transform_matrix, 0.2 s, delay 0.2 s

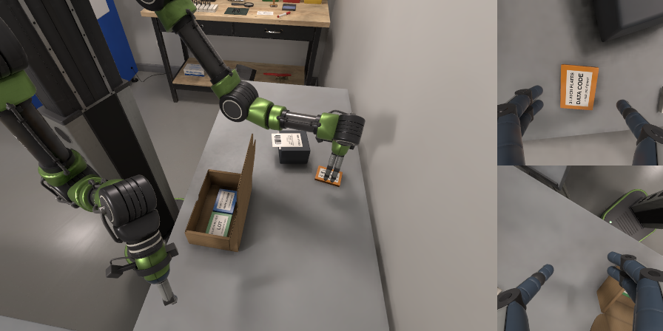R 420 -280 149, 0 0 -100, -81 58 0, 79, tips 0 -48 145, 12 48 147, -12 47 147. L 641 325 63, 0 0 -100, -13 99 0, 108, tips 0 63 145, 12 -62 147, -12 -62 146. Base. Camera 675 -351 753, -33 57 -75, 87 49 0
right matrix: -0.582 -0.813 -0.002 0.420 -0.813 0.582 -0.002 -0.280 0.002 0.000 -1.000 0.149; gripper: 0.079; thumb: 0.000 -0.048 0.145; index: 0.012 0.048 0.147; middle: -0.012 0.047 0.147
left matrix: -0.992 -0.126 -0.004 0.641 -0.126 0.992 -0.003 0.325 0.004 -0.003 -1.000 0.063; gripper: 0.108; thumb: 0.000 0.063 0.145; index: 0.012 -0.062 0.147; middle: -0.012 -0.062 0.146
base: 0.000 0.000 0.000

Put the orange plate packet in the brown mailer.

right matrix: -0.582 -0.813 -0.001 0.420 -0.813 0.582 -0.002 -0.279 0.002 0.000 -1.000 0.150; thumb: 0.000 -0.049 0.145; index: 0.012 0.048 0.146
left matrix: -0.991 -0.133 -0.004 0.640 -0.133 0.991 -0.003 0.323 0.004 -0.002 -1.000 0.054; gripper: 0.100; thumb: 0.000 0.057 0.145; index: 0.012 -0.057 0.147; middle: -0.012 -0.056 0.146
